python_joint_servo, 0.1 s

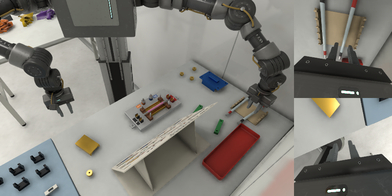R joints 97 15 -123 112 -59 -5 -24, 441 -138 123, 0 0 -100, 46 -89 0, 32. L joints 81 70 -127 50 -51 25 24, 371 759 63, -1 -1 -100, 83 56 -1, 30. Torso joints 881. Base. Camera 980 262 797, -68 -3 -73, -2 100 -2
right.servo_j([1.688, 0.269, -2.148, 1.963, -1.024, -0.091, -0.420])
right.gripper.move(0.032)
left.servo_j([1.417, 1.220, -2.224, 0.867, -0.884, 0.440, 0.414])
left.gripper.move(0.030)
torso.move(0.881)
base.move(0.000, 0.000, 0.000)

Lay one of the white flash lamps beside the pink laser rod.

right.servo_j([1.688, 0.271, -2.148, 1.966, -1.024, -0.093, -0.418])
left.servo_j([1.359, 1.194, -2.221, 0.814, -0.839, 0.473, 0.424])
